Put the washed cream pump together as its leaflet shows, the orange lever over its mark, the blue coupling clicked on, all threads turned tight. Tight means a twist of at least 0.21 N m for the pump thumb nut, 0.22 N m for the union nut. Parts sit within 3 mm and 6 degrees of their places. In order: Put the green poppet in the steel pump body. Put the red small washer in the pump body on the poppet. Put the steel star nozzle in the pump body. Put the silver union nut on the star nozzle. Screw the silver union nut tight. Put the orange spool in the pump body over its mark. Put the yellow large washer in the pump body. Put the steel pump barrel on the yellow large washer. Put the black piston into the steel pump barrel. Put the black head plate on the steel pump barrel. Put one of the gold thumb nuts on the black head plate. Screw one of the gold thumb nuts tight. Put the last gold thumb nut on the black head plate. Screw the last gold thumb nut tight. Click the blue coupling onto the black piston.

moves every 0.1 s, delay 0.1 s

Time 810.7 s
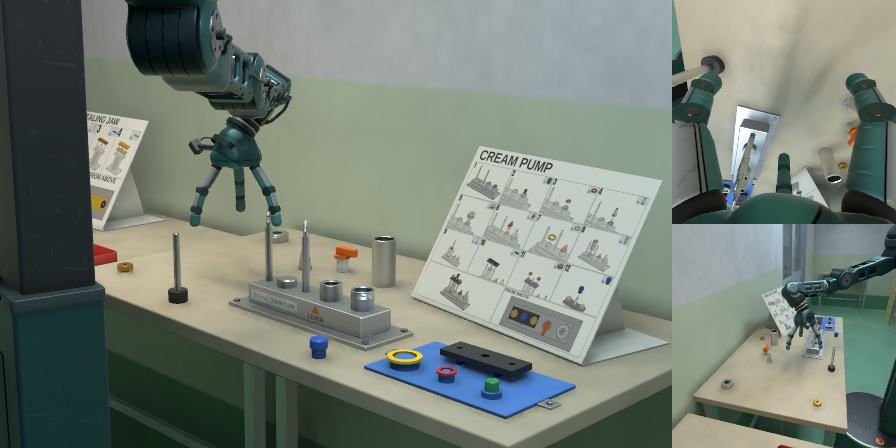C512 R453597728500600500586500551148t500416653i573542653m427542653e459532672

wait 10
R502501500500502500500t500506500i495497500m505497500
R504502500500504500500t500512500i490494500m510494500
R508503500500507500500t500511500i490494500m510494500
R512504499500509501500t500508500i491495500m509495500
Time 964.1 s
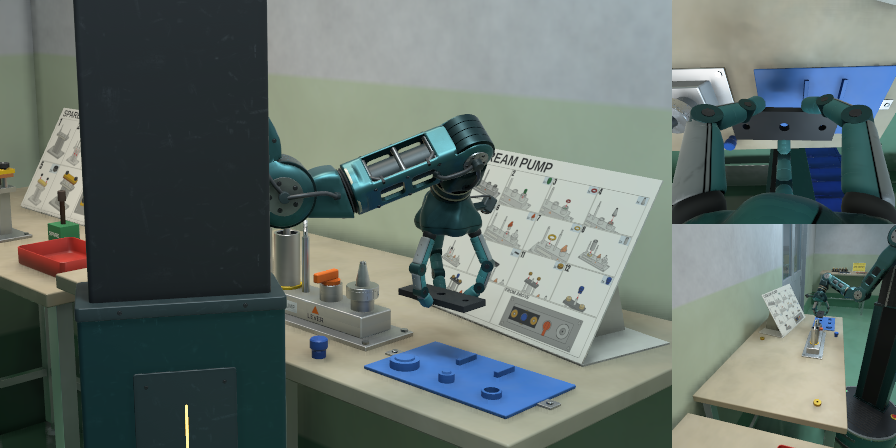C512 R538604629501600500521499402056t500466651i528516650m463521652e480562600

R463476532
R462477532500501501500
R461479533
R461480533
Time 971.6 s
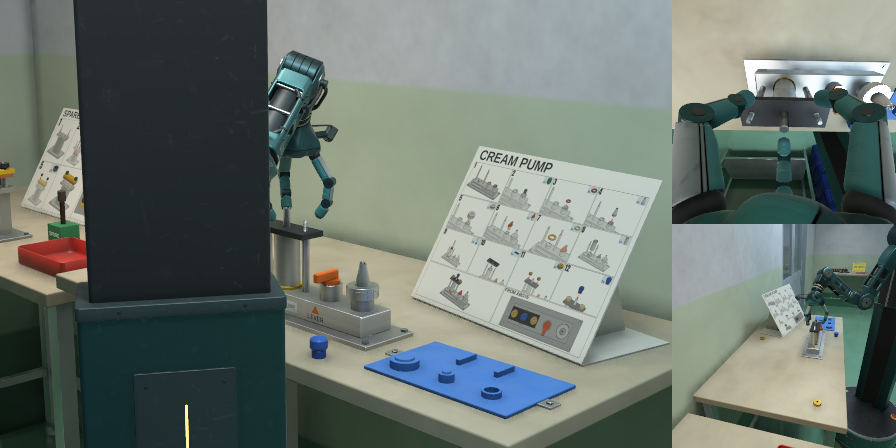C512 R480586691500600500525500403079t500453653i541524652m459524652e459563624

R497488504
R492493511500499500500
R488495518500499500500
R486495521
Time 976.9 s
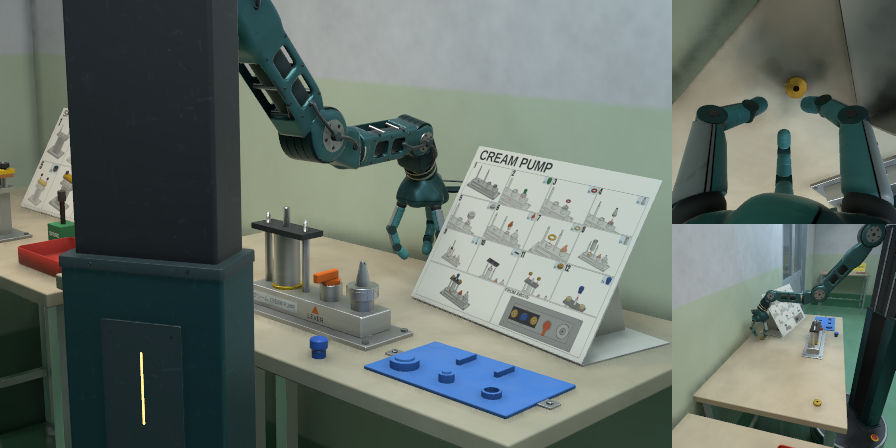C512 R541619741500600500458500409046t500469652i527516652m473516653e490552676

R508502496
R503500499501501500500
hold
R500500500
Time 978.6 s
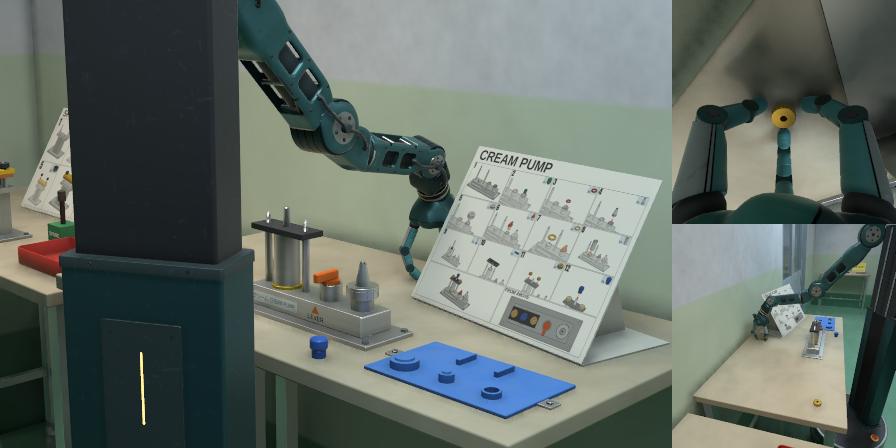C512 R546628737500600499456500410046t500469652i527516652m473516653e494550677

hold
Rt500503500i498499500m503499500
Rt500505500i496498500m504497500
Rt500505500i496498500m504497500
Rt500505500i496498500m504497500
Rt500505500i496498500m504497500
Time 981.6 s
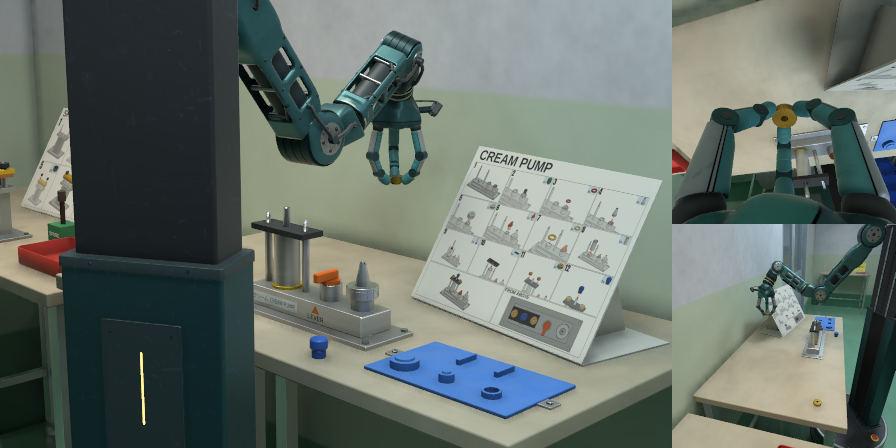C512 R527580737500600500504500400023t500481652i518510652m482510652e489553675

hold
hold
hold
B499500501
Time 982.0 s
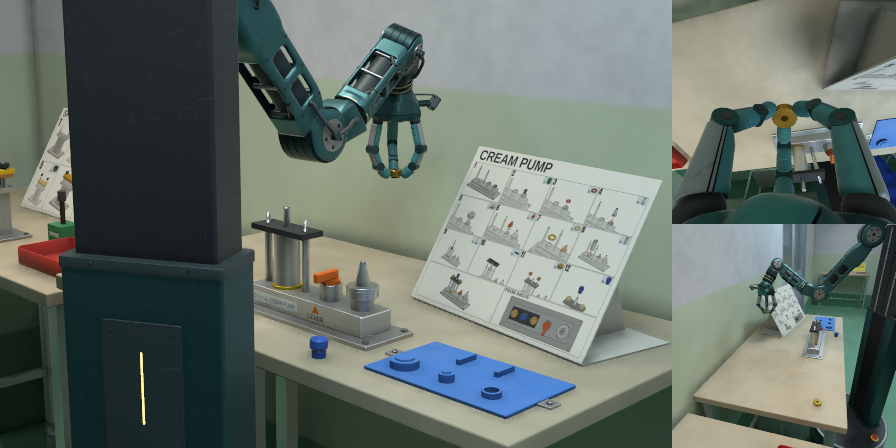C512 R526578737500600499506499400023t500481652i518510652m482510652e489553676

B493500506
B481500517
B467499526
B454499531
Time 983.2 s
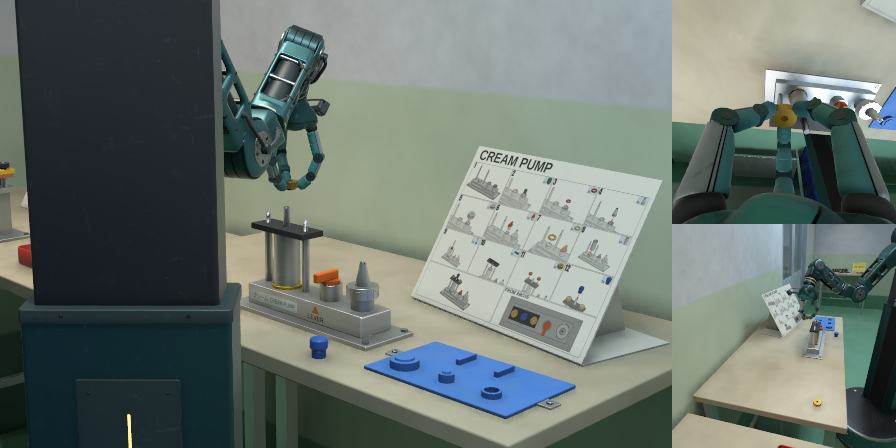C512 R477578703501600500537499407023t500481652i518510652m482510652e462553636

R502502503 B487501513
R502503505
hold
hold
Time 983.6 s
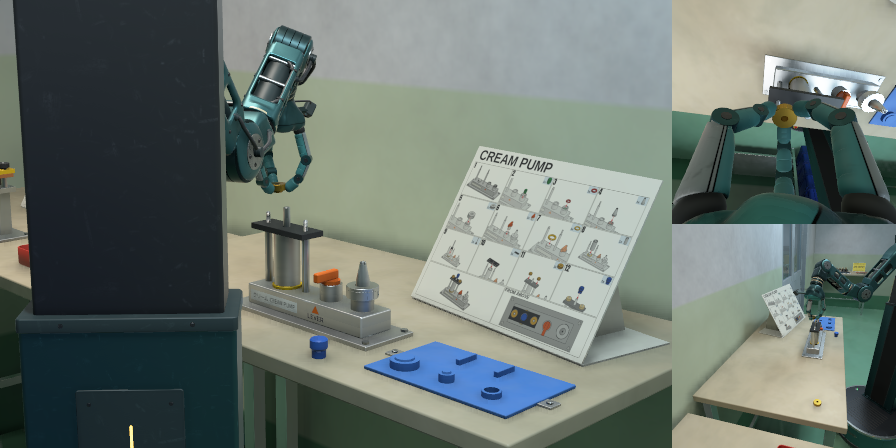C512 R473578699501600500539500408023t500481652i518510652m482510652e459553629

hold
hold
hold
hold
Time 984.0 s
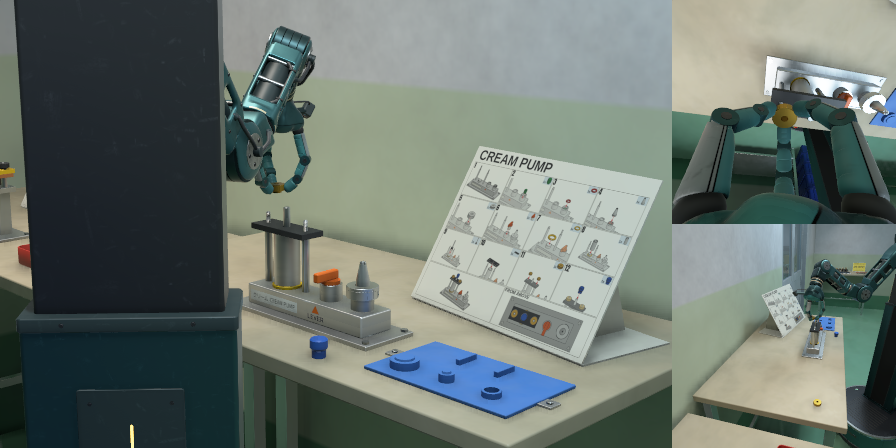C512 R473578699501600500540499408023t500481652i518510652m482510652e459553630

Rm513491493
Rm513491493
Rm513491493
R499500498m513491493 B500500500
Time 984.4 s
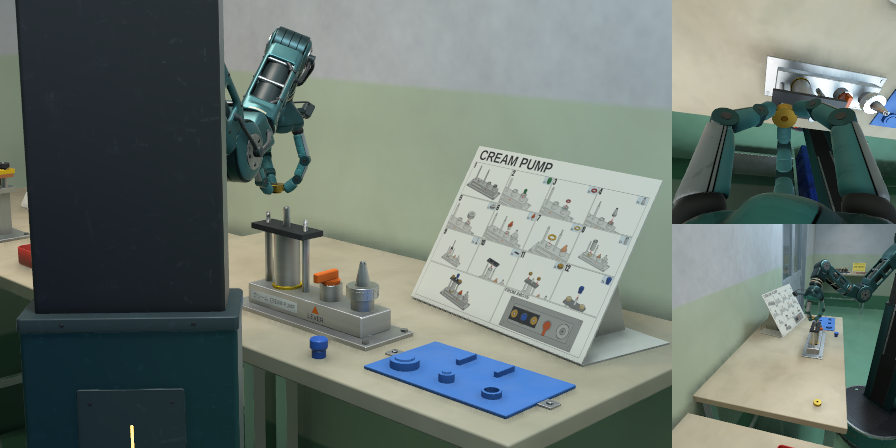C512 R473578700501600499540499408023t500481652i518510652m482510652e459553630

R498502498501501500500m513491493
R496506498501502501500m513491493
R494511497m513491493
R492513497500500500500m513491493
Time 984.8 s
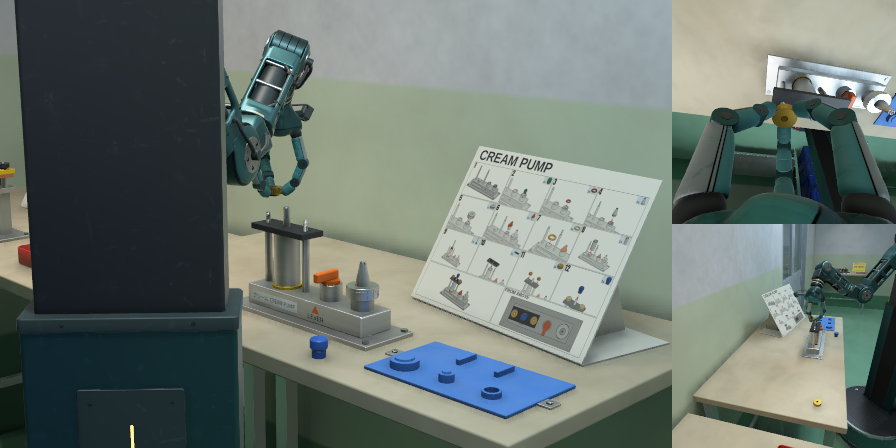C512 R472580699500600500538500408023t500481652i518510652m482510652e458554629

R494510497500499500500m513491493
R496505498500498500500m513491493
Rm513491493
Rm513491493
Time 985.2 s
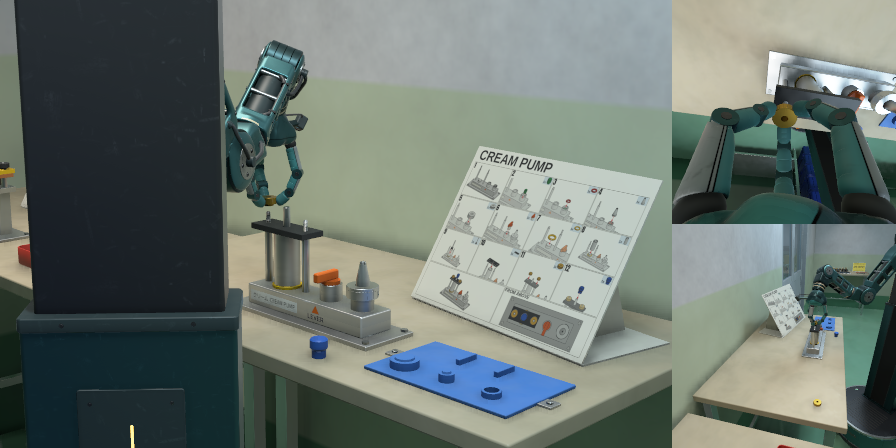C512 R469583698500600500540500408023t500481652i518510652m482510652e457556626

Rm513491493
Rm513491493
Rm513491493
Rm513491493
Rm513491493
Rm513491493
R500500499m513491493
R500502498m513491493
R500503497m513491493
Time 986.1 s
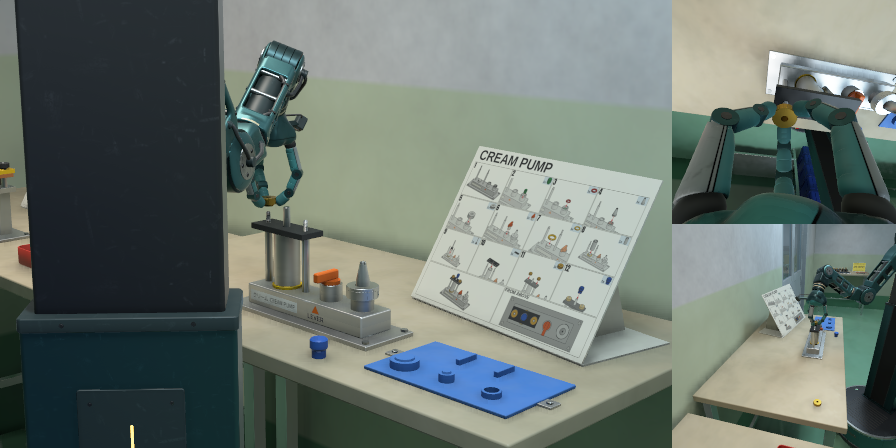C512 R469584698500600500540500408023t500481652i518510652m482510652e457556626

R500504498m513491493
R500504499m513491493
R500505500m513491493
R500505500m513491493
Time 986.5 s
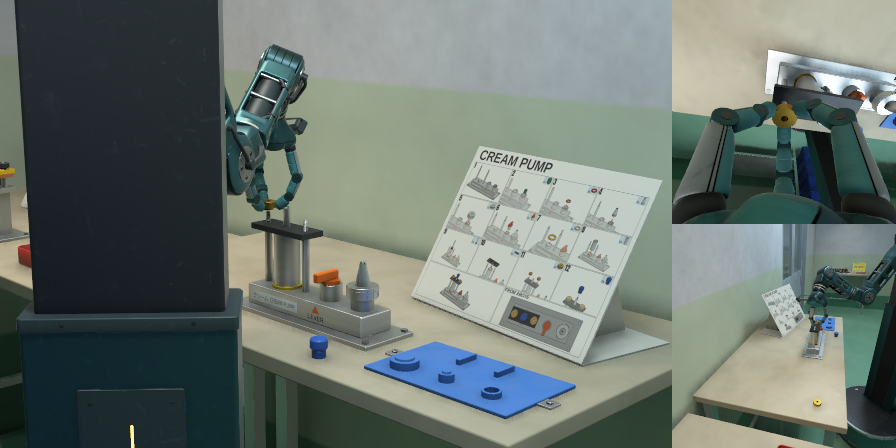C512 R469585697500600500540500408023t500481652i518510652m482510652e456557625

R500506500m513490493
R500506500m513490493
R500506500m513490493
R500505500m513490493
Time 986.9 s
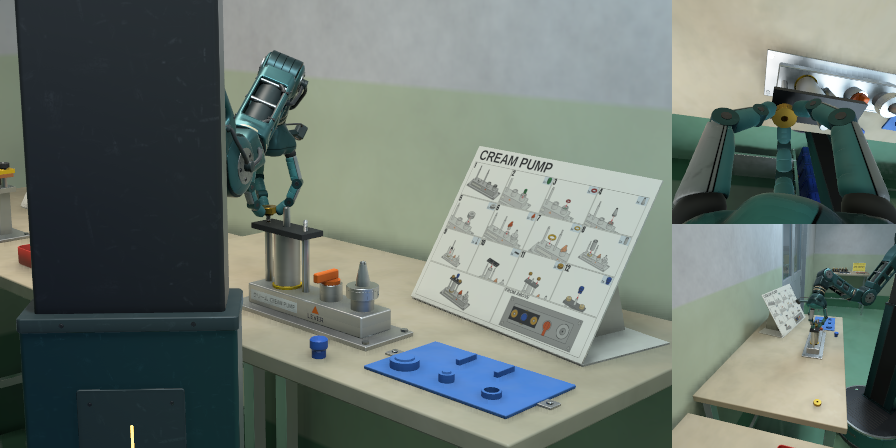C512 R469588697500600500540500408023t500481652i518510652m482510652e456557624

R500504500m513490493
R500503500m513490493
R500501500m513490493
Rm513490493
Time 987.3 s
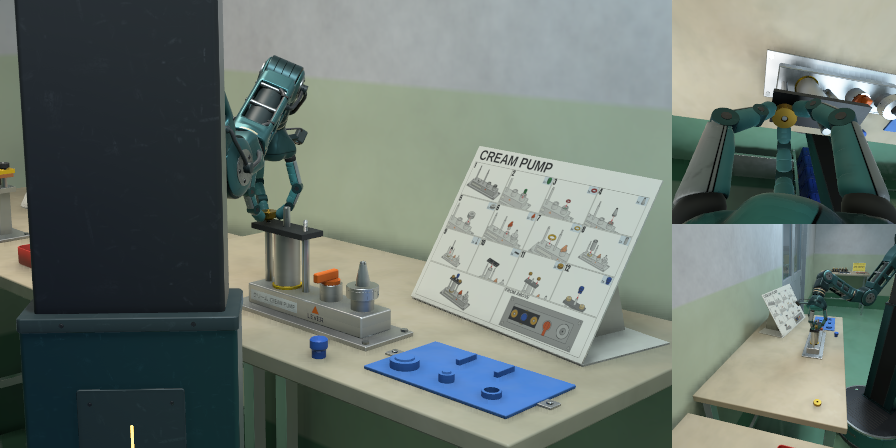C512 R469589697500600500540500408023t500481652i518510652m482510652e456557624

Rm512490493
Rt500509496i489493495m511492495
Rt500504498i495497498m505496498
Rt500499500i501500500m499500500
Rt500499500
Rt500499500i501501500m499501500
Rt500498500i502501500m498501500
Rt500495500i504502500m496502500
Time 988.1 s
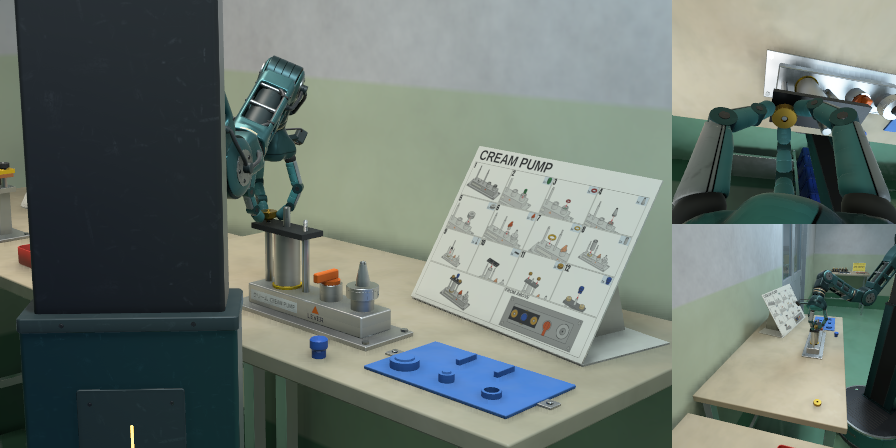C512 R469590697500600500540500408028t500479652i520511652m480511653e456557624

Rt500489500i509505500m492505500
Rt500485500i513507500m488507500
Rt500484500i515509500m486508500
Rt500489500i510506500
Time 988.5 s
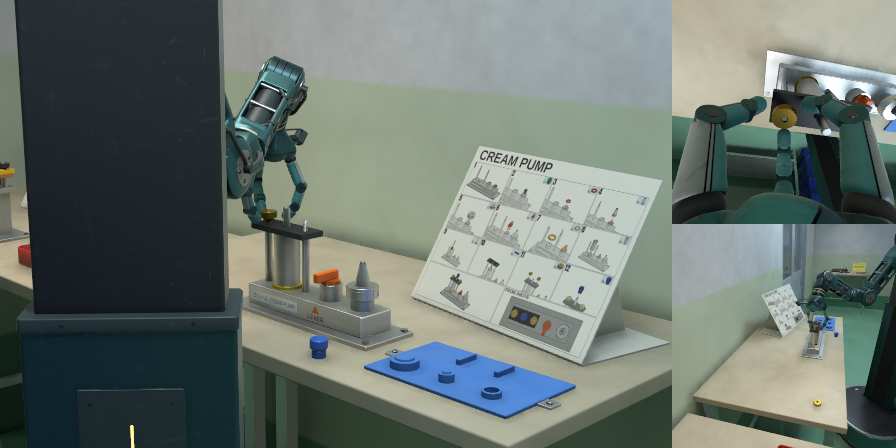C512 R469590697500600500540500408052t500465653i530517652m471517653e456558624

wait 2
Rm499501500
hold
R501500502499499500500
R502500505499497500500
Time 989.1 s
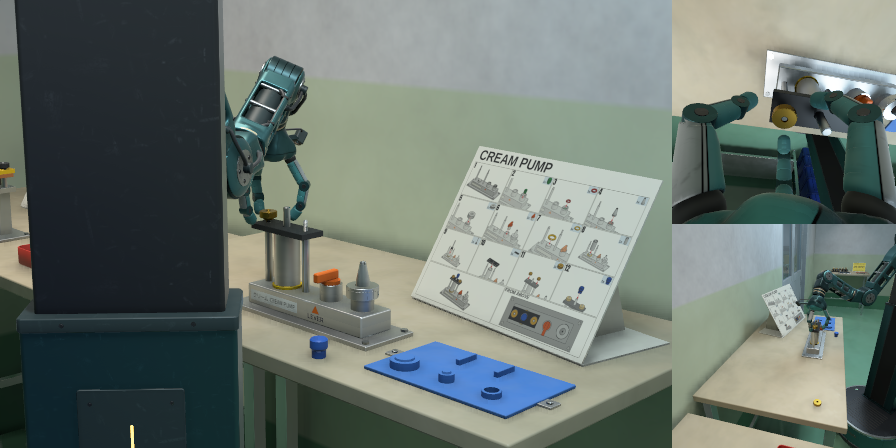C512 R469590697500600500540500408069t500457653i537522652m463521653e456558624

R503500506500495500500
R504500506500495500500
R504499507500495500500
R504499507500495500500
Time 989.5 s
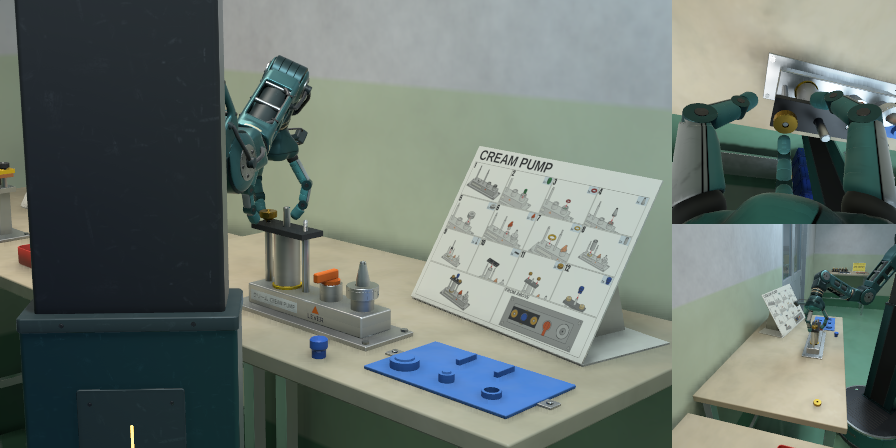C512 R470590699500600499545500411070t500457653i537522652m463521653e457556626

R503500506500495500500
R503500506501495500500
R504500506501495500500
R504500507500496500500
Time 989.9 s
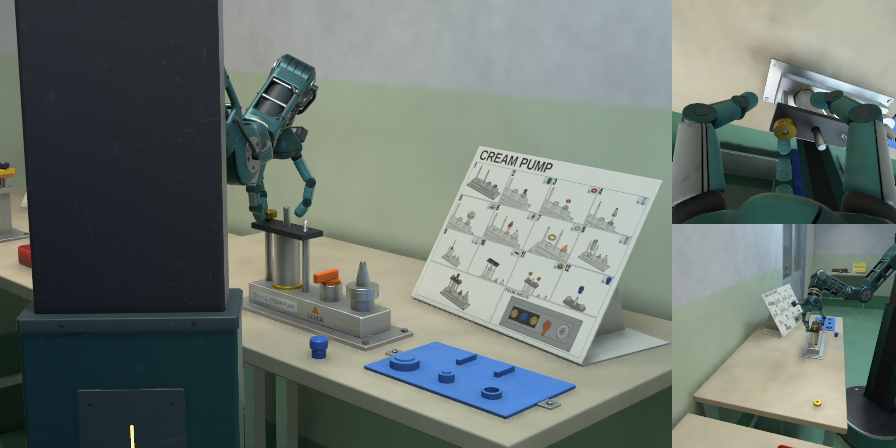C512 R472590702500600500552500414070t500457653i537522652m462522653e459553629

R500500509500497500500
R496500510m505497499
R494500512m508496499
R494500514m510494499
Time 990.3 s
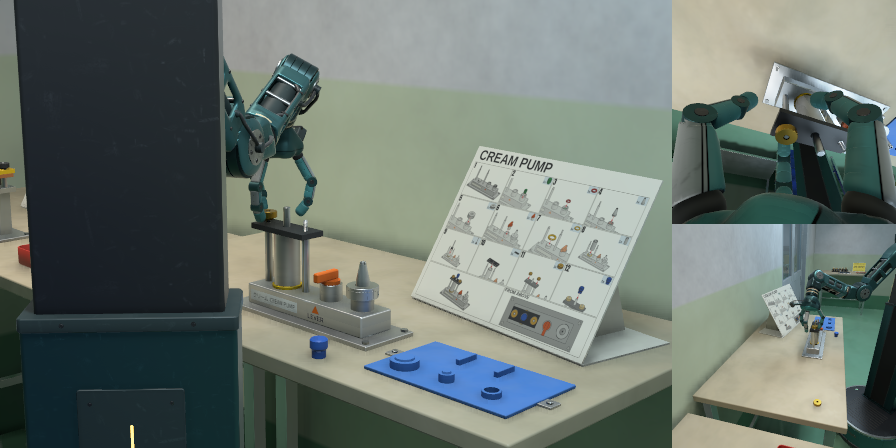C512 R472590705500600499556500417075t500457653i537522652m456525653e460551632

R497500514m511494499
R501500512m512493498
R505500509m511494498
R507500506m509495498
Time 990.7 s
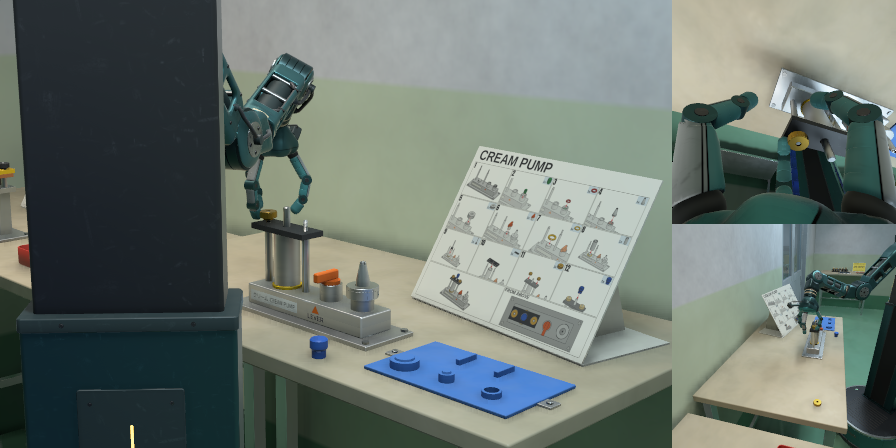C512 R470590710500600499555500417071t500457653i537522652m461523653e459549635

R509499503m505497499
R511500500m502499500
R510501497m499501501
R511501494m497502501
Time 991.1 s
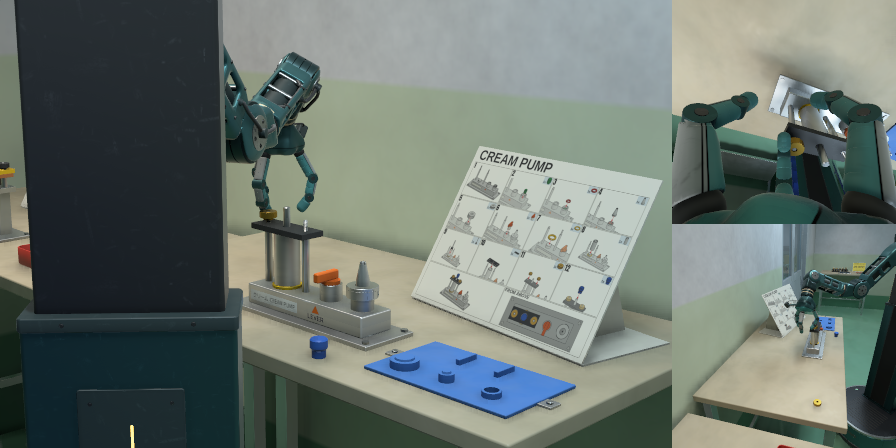C512 R473589712500600500555500417064t500457653i537522652m470517651e461547637

R512501491m494503502
R511502488m492505502
R508503486m490506502
R505503485m488507502
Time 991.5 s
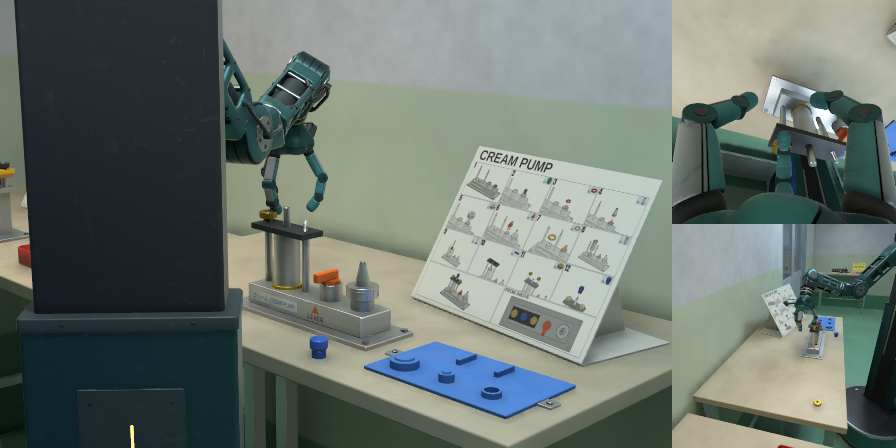C512 R477589710500600500555500416063t500457653i537522652m472516651e463547635

R501503486m486508502
R497502489m486508502
R494501491m488507502
R493500494
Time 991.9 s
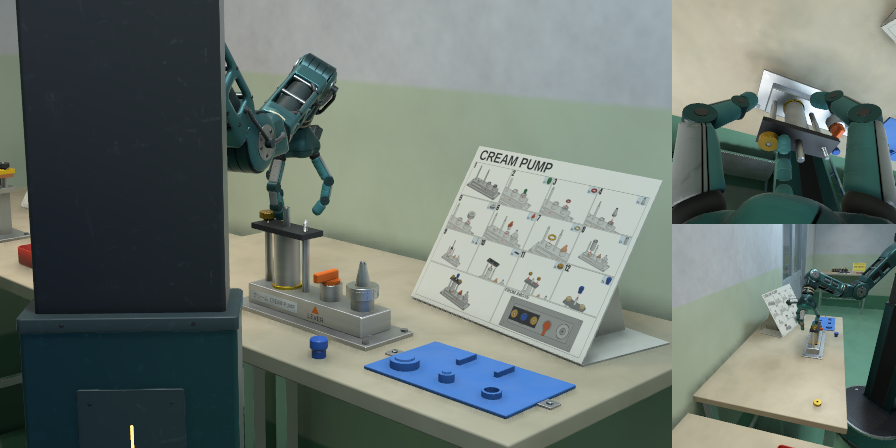C512 R479590704500600500555500417071t500457653i537522652m461522653e463550632

R493500497m501499500
R492500499m506497499
R490500502m507496499
R489500505
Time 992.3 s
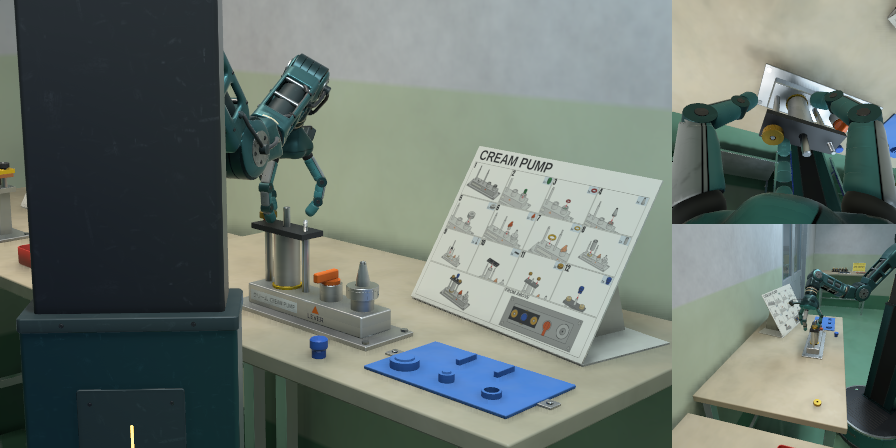C512 R476589703500600500555500417074t500457653i537522652m458524653e461552630

R489500509m505497499
R490500511m506496499
R492500513m508495499
R495499514m510494499
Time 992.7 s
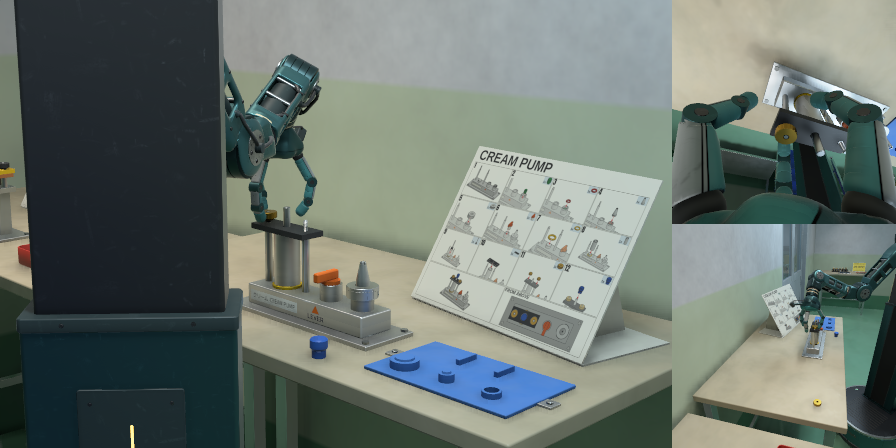C512 R471590705500600499556500417074t500457653i537522652m457525653e459551631

R499499513m511494499
R502500512m511494498
R505500510m510494498
R507500507
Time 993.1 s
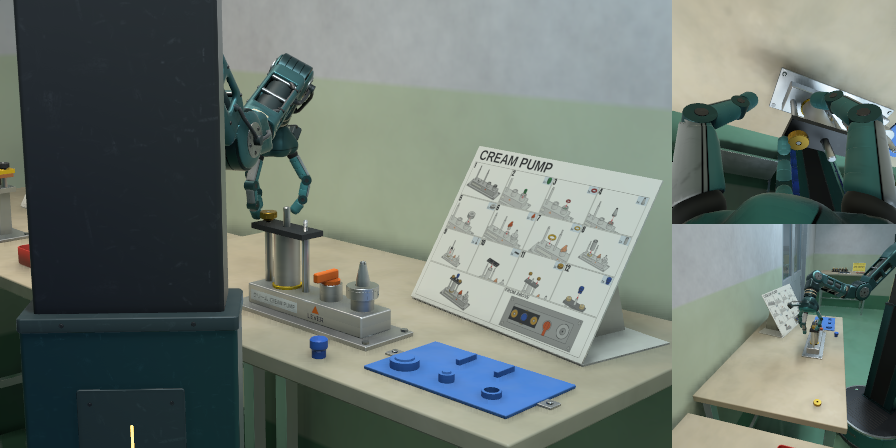C512 R470590710500600500555500417070t500457653i537522652m462522652e459549635

R509499503
R510499500m500500501
R510500497m498501501
R511501494m496502501
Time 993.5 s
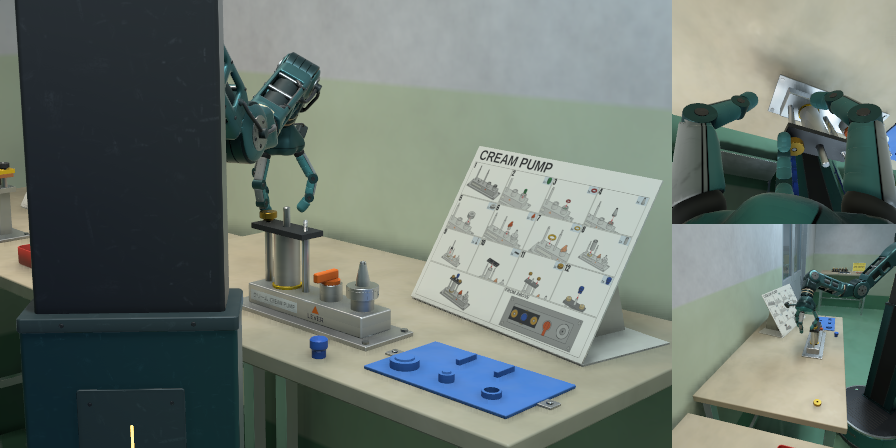C512 R473589712500600500555500417064t500457653i537522652m470517651e461547636

R512501491m494504501
R511502488m491505502
R508502486m489506502
R505503485m487507502
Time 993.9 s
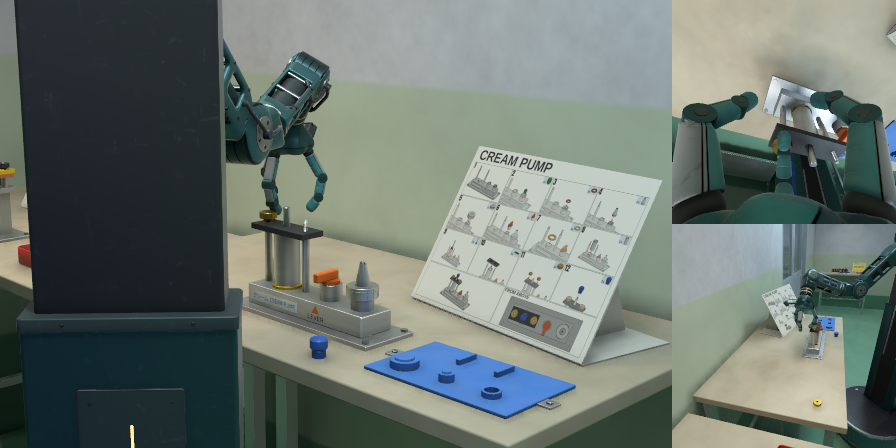C512 R477589710500600500555500416063t500457653i537522652m471516651e463547635

R501503486m486508502
R498502488m486508502
R495501491m488507501
R494500494
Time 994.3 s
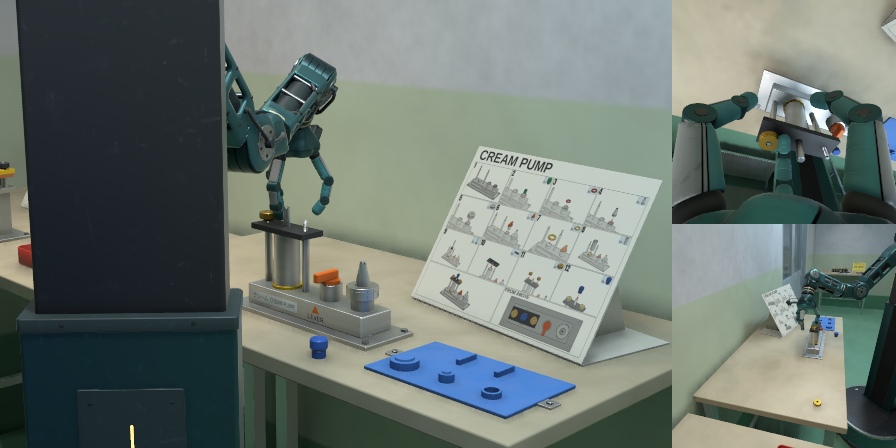C512 R479589704500600500555500417071t500457653i537522652m461522653e463550632

R492500497m502499500
R491500500m506497500
R490500502m507496500
R490500505
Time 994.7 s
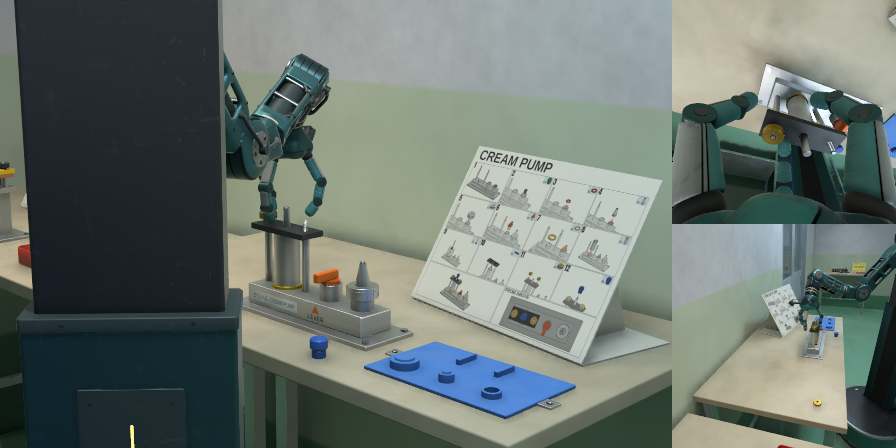C512 R476589703500600500555500417073t500457653i537522652m458524653e461552630

R489500509m505497499
R489500512m506496499
R491500513m508495499
R495500514m510494499
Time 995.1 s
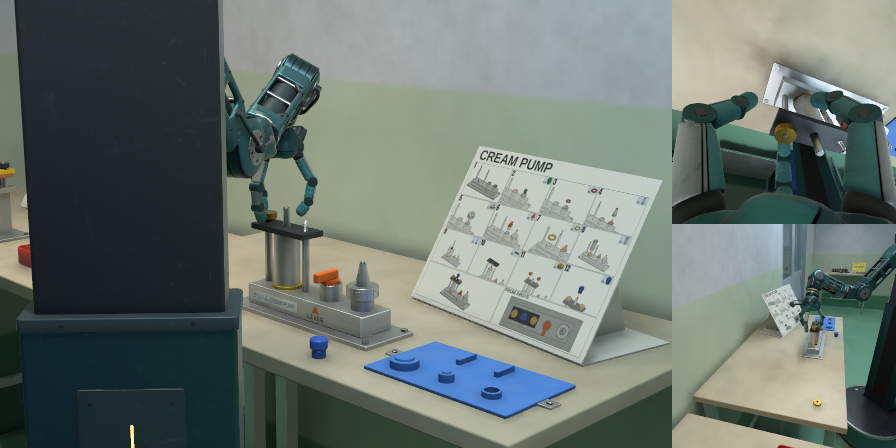C512 R472590705500600499556500417074t500457653i537522652m457525653e460551632

R499500513m511494498
R502499512m511494498
R505499509m510494498
R507500507m507496499
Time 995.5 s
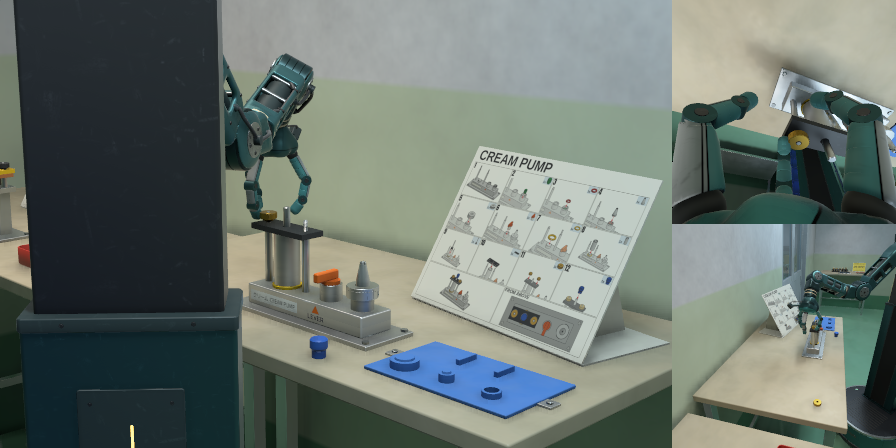C512 R470590710500600499555500417070t500457653i537522652m462522652e459549635

R509500503
R509499501m500500501
R510500497m496502501
R511501494m494503501
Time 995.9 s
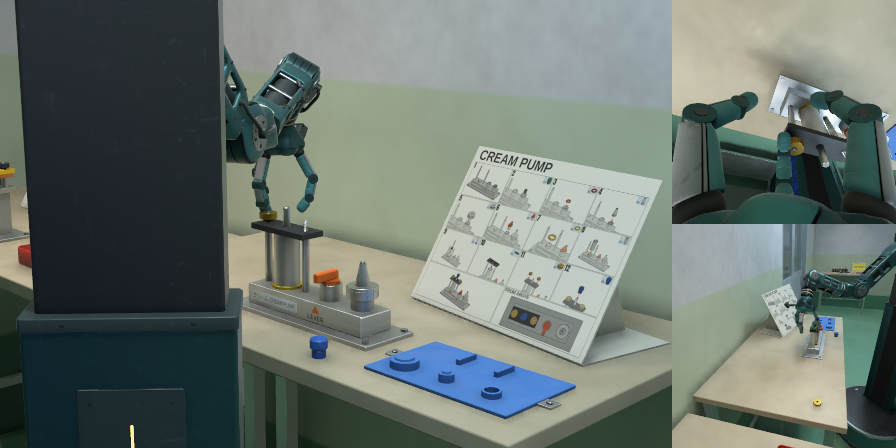C512 R473589712500600500555500417065t500457653i537522652m469518651e461547636

R509501494m492504501
Rm490506502
Rm489507502
Rm487507502
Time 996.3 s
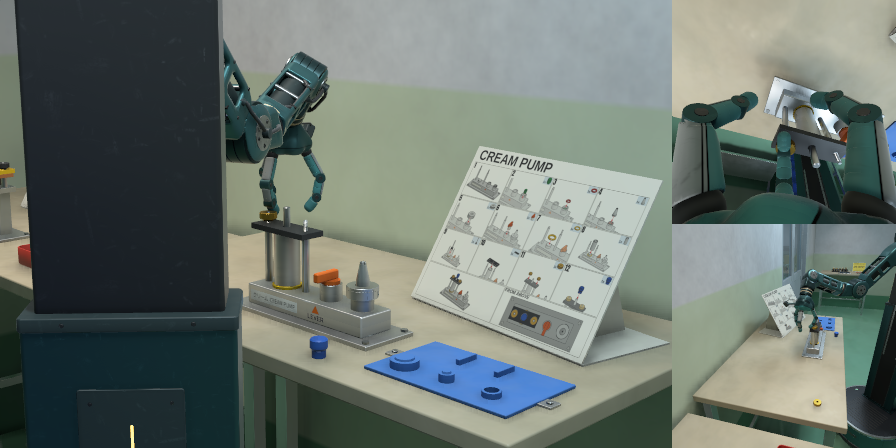C512 R476589711500600500555500416064t500457653i537522652m470517651e462547636

Rm486508502
R501502495m485509502
R504502491m484509502
R506502486m483510502
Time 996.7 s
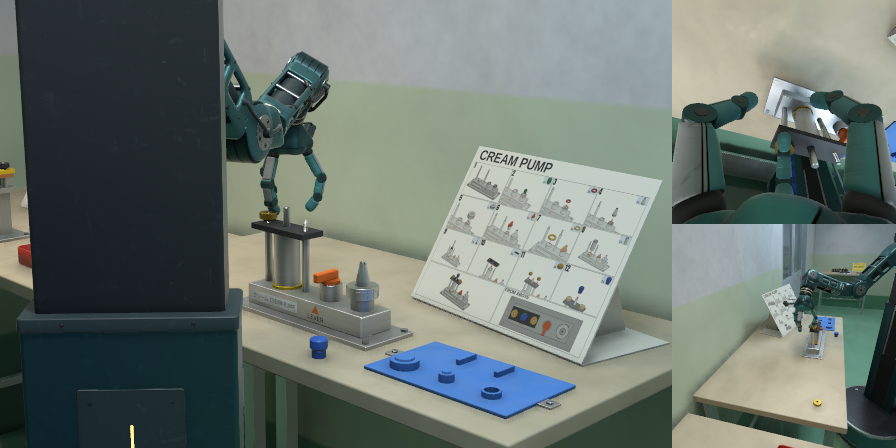C512 R476589711500600500555500416065t500457653i537522652m468518652e462547636

R505503484
R502503484m481511501
R498503486
R494502489m486508500
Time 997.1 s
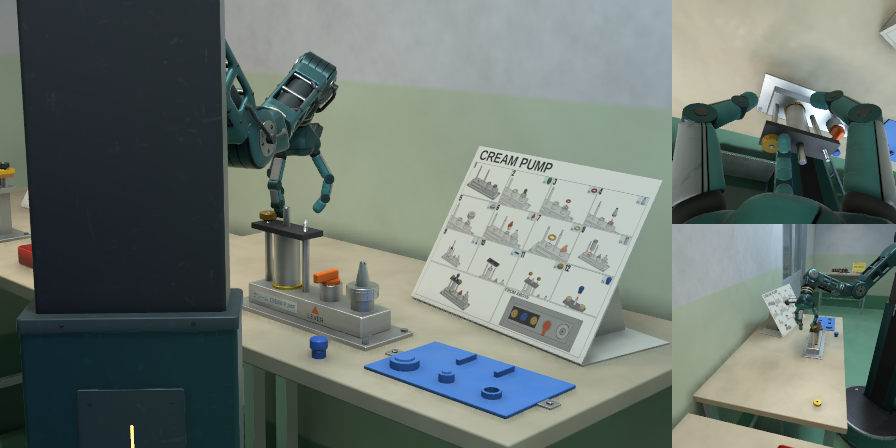C512 R480589706500600500555500417070t500457653i537522652m462522653e464549633

R494501493m498501500
R494500496m509495500
R493500498m512493500
R492500501
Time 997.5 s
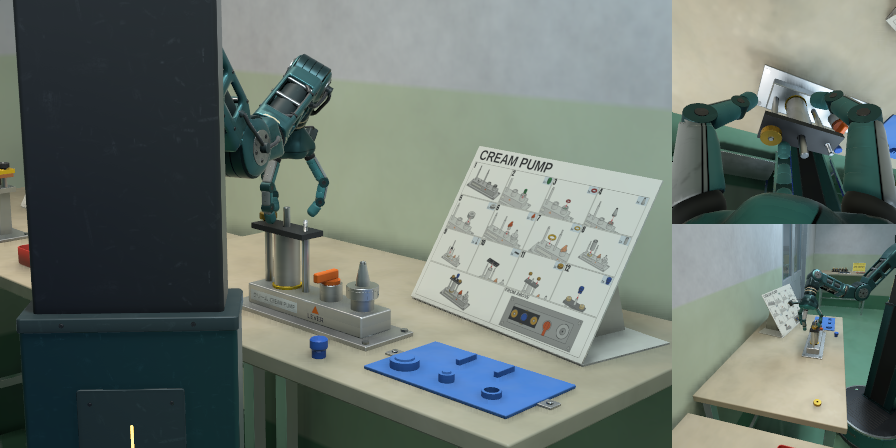C512 R477590703500600500555500417077t500457653i537522652m453527653e462551630

R490500503
R488500507m504498499
R488500510m505497499
R490500513m507496499
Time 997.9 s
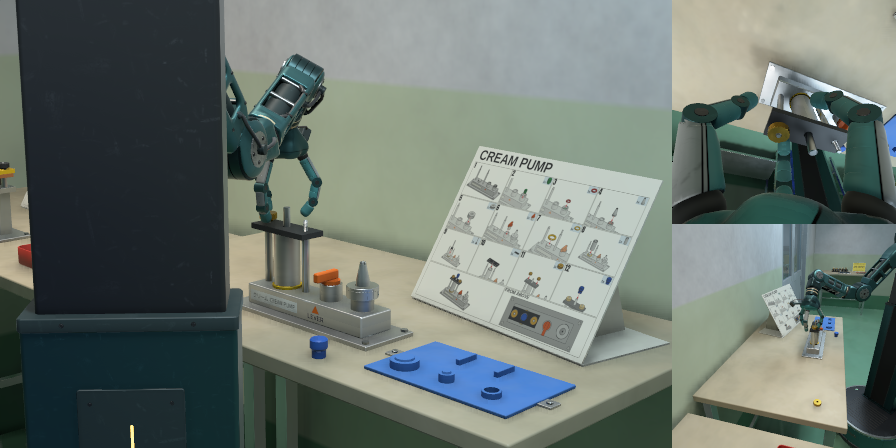C512 R474590703500600500556500417073t500457653i537522652m458524653e460552631

R493500514m509495499
R497499514m510494498
R501499513m511494498
R503499511m510494498
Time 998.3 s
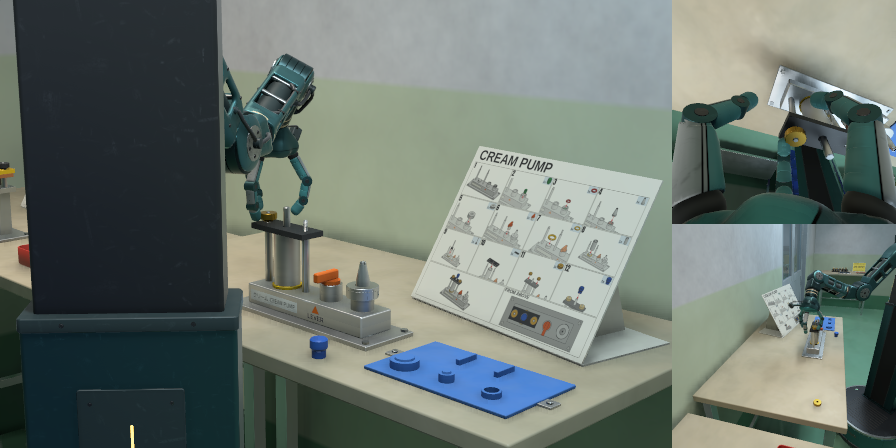C512 R470590708500600499555500417073t500457653i537522652m458524653e459550634

R506499508m509495499
R508500505
R509500502m501499500
R509500499m496503501
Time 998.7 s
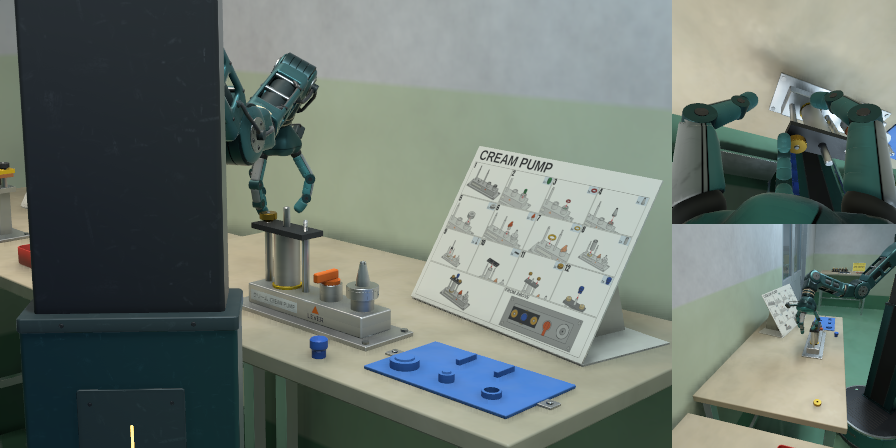C512 R472590711500600500555500417065t500457653i537522652m468518651e460547636

R510500496m494504501
R512501492m492504501
R512501489m491505502
R510502486m489506502
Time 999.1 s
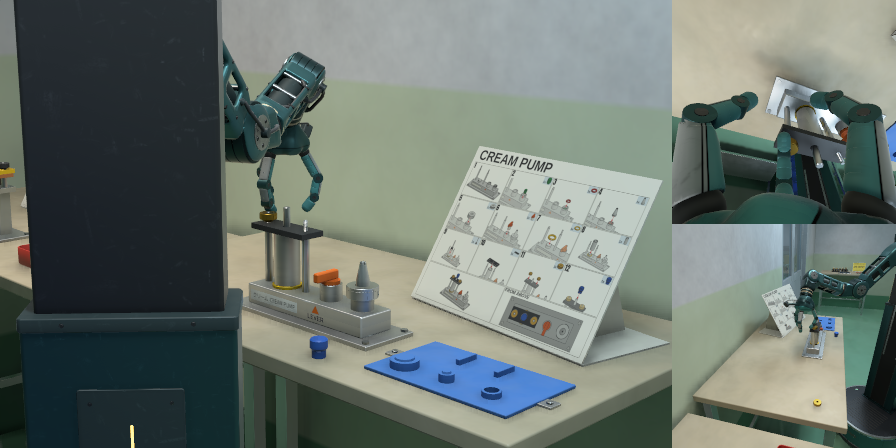C512 R475589711500600500555500416065t500457653i537522652m469518651e462547636

R507502485m488507502
R503502485m487508502
R499502487m486508502
R495502490
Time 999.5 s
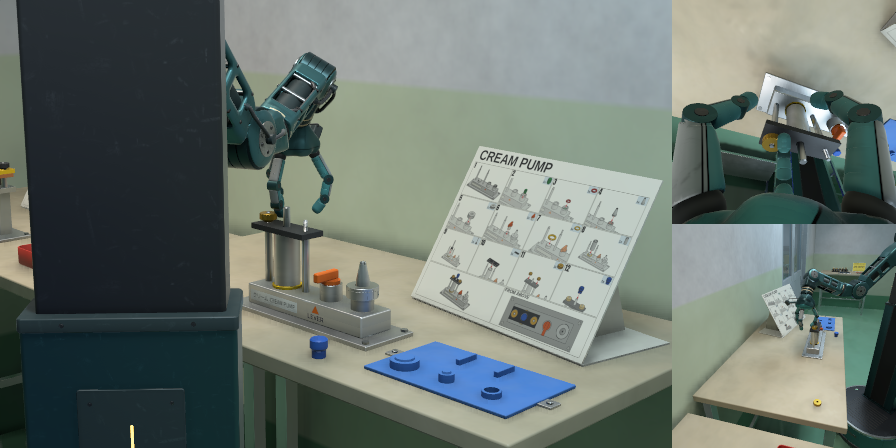C512 R479589706500600500555500417067t500457653i537522652m466520652e463549633

R494502492m492505501
R493500495m501500500
R492500498m506496499
R491500501m507496499
